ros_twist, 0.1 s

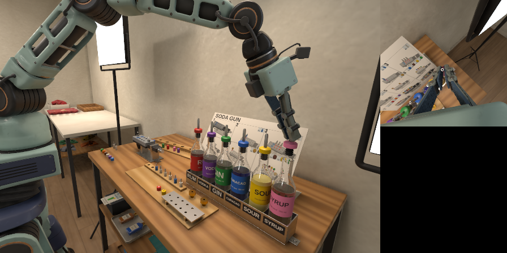R 546 -549 298, 44 -24 -86, -48 -88 0, 7. Base. Camera 63 -734 422, 63 74 -24, 77 -64 1

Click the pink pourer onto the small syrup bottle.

twist: {linear: {x: -0.001, y: 0.001, z: -0.037}, angular: {x: 0.04, y: -0.02, z: 0.00}}
gripper: {position: 0.000}
cmd_vel: {linear: {x: 0.000, y: 0.000}, angular: {z: 0.00}}
